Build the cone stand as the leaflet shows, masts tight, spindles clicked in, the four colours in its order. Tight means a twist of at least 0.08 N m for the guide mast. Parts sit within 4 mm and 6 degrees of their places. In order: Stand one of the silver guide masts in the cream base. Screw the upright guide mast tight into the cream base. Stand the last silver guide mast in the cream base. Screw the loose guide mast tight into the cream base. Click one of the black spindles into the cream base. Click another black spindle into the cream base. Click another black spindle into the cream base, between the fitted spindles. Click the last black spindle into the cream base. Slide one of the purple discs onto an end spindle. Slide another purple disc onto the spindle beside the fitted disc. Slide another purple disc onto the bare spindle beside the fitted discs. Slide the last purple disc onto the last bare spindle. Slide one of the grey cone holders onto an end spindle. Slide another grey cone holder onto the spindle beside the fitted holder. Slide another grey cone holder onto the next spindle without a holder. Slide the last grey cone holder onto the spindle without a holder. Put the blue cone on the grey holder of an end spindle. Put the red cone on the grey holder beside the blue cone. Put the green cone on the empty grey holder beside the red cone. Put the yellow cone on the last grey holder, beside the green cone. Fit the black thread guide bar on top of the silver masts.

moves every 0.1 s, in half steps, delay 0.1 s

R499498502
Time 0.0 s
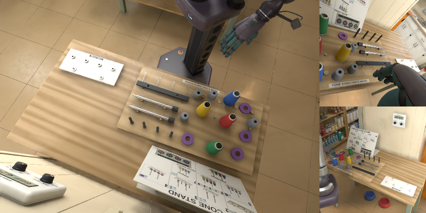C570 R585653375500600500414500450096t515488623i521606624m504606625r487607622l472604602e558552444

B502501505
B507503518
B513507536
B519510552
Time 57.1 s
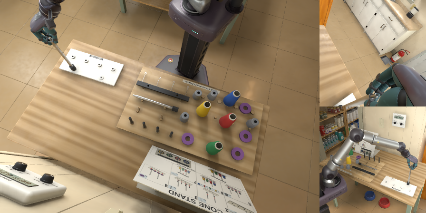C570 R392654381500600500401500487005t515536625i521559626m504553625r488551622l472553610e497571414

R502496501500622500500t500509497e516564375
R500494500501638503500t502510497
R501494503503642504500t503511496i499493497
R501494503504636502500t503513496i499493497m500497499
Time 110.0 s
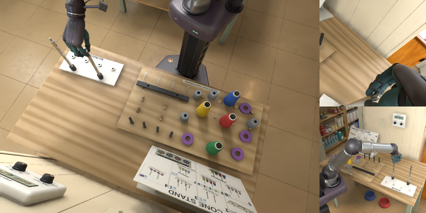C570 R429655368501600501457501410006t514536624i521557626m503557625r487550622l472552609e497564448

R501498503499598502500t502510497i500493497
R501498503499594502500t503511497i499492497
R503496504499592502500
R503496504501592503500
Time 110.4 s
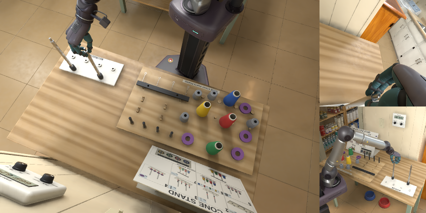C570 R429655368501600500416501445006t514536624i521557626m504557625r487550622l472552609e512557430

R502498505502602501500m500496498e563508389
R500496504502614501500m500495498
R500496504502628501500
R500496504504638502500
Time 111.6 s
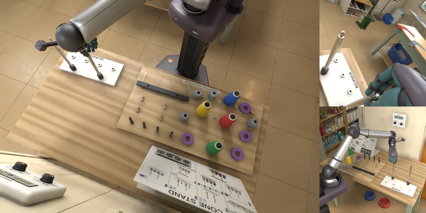C570 R429654368500600500481500598008t515534625i522558626m504556625r487550622l472552609e511581387

R504498505500390500500t500496499i500506499m500506500r500510500l500512500
R504498502500364500500i500504499m500504500r501508499
R502500501500352500500t500499500i500501500r500508500
R503500499500348500500t500501500r500504500
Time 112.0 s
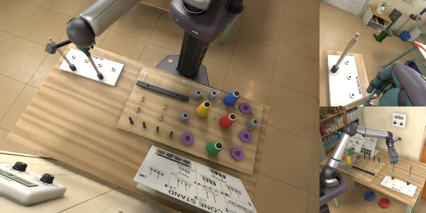C570 R429654369500600500433500575018t515530624i521564625m504562625r488560621l472564609e520568397

R504500500500350500500i500499500
R504498500499356502500t500501500
R504498500499366502500
R504496502498382504500
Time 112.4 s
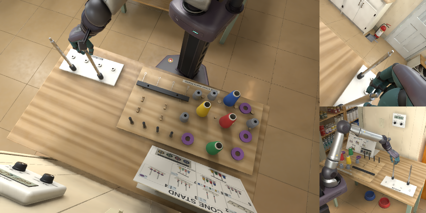C570 R429655369502600501400502505017t515531624i521563625m504563625r487563622l472565609e520559415

R502496501498394504500
R501494503498402504500
R501494503498404504500
R499494502496404503500
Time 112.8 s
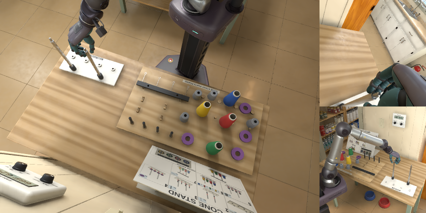C570 R430655369501600502414502449017t515531624i521563625m504563625r487563622l472565609e511558432

R500494500497402501500t500504500i500495500m500495500r500495500l500495500e401548631
R500492500496388500500
R499490502496376500500t500504500i500495500m500495500r500495500l500495500
R498488504495400502500t500504500i500494500m501500500r500495500l500495500
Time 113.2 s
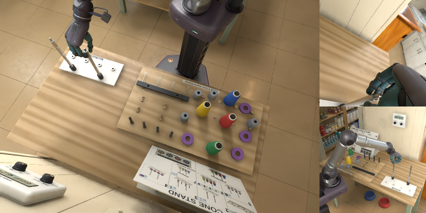C570 R430655368501600503453503412010t515534624i521559626m504559626r487559622l472560609e494567451

R498490504495438502500t500504500i500494500r500495500l500495500
Rt500502499i499498499m500498499r500495500l500495500
R502494501497496501500t500506498i499496498m500496499
R502496501499538502500t500510496i499493496
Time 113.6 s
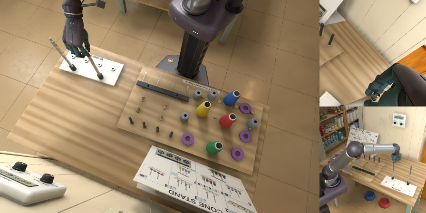C570 R429654369500600501487501401008t516535625i521558626m504558625r487553622l472554609e487573457

R503498499500582500500t500511496m500497499
R504498500500604500500t500511496i499492497m500496498r500499500l500499500
R502496501499606502500m500496499
R501496503499600502500t502511497
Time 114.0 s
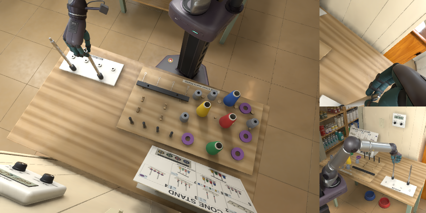C570 R429655368501600501450501414006t514537624i521557625m504557625r487551622l472553609e500563446

R501496503499594502500
R501496503499592502500
R501494503499590502500
R502496505501594503500
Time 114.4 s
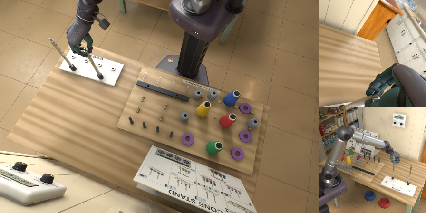C570 R429655368501600500413501450006t515537624i521557625m504557626r487551622l472553609e514557428

R500496504502606501500
R500496504502618501500
R500494504504632502500
R502494505503642504500
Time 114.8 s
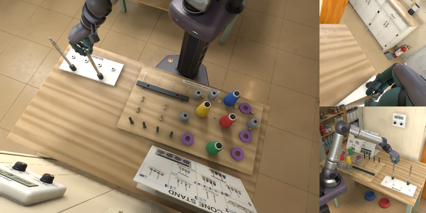C570 R429655368502600499400502505006t515537624i521558626m504557626r487551622l472553609e522560410

R502496505503648504500e481572386
R502496505503650504500
R501498503502650501500
R503498504503640499500t501508497i500494498m500497498
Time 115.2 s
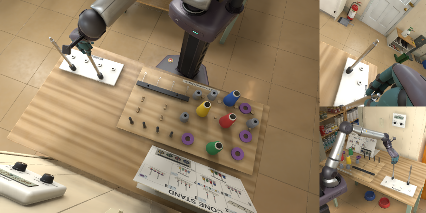C570 R429654368500600499434500575006t515537624i521557626m504557626r487551622l472553609e518572393

R505498503501602498500t500503499i500498499m500499499
R504496505501550498500t500499500i500501500m500501500r500501500l500501500
R504496505501478498500t500497500i499504500m500504501r500504500l500504500
R504496505499418497500t500496500i499505500m500506501r500506500l500505500
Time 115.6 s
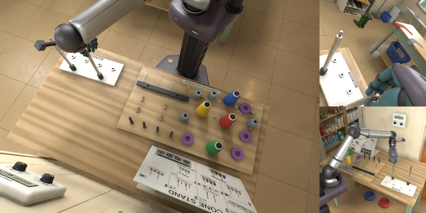C570 R429654368499600500480500598009t516534625i522559626m504557625r487551622l472553609e512581387

R504498502499378497500i500504500m500505500l500504500
R504500502500358500500r500502500
R502500501500350500500r500507500l500507500
R504500500499348502500i500499500l500507500
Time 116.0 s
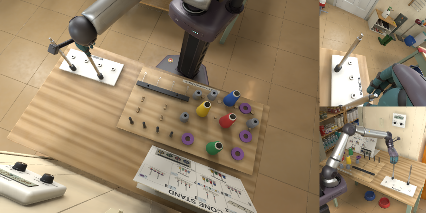C570 R429654369501600500428501569017t515531624i521563626m504563626r487557622l472558609e521567398

R504500500499354502500
R504500500499360502500m500499500
R504498502499372502500
R502496501498386504500
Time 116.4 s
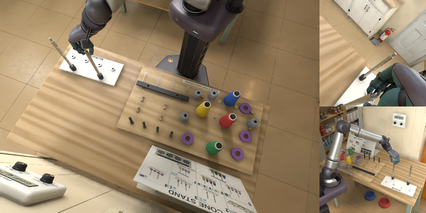C570 R429655369502600501400502498017t516531624i521562626m504563626r487563622l473565609e520558416

R501494503498398504500
R501494503498404504500
R501494503496406503500e415518627
R499494502496406503500
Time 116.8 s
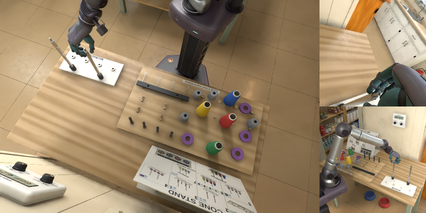C570 R429655369501600502413502450017t516531624i521562626m504562626r487563622l472565609e513557428

R499494502497400501500t499505500i500494500m500494500r500495500l500495500
R500492500497384501500
R501492503496382500500t500505500i500493500m500494500r500494500l500495500
R500492504493410501500t500505500i500499499m500499499r500494500l500495500
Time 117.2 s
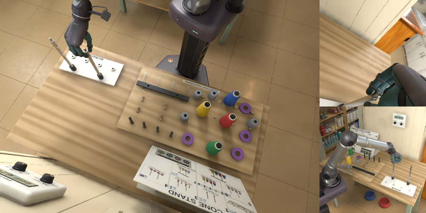C570 R429655368501600503459503409009t515535625i521558626m504558626r487559622l472560609e493567451

R500492504t500503499i500497499m501498499r500492500l500492500
Rt499507497i499494498m501497498
Rt500509496i499492497m500495498
Rt500508497i499493497m500496498
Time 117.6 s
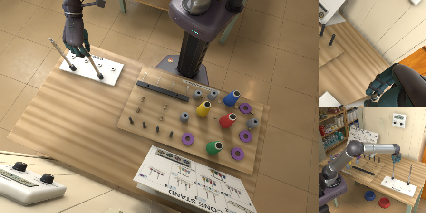C570 R429654369500600500488500401007t516536624i521558626m504557626r487551622l472553609e488573456

R502496501500502500500t500509497i500493497m500496498
R502496501500532500500t500510497i499492498
R503496499502576501500
R503496499502604501500
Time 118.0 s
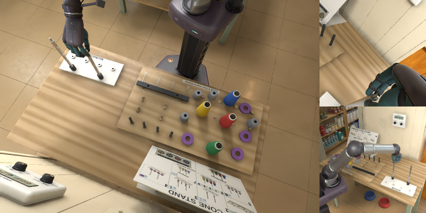C570 R429655369500600500481500402006t515536624i521557626m504557625r487550622l472552609e491569454

R502496501502610501500
R501496503499602502500
R500496504499596502500
R502496505499592502500
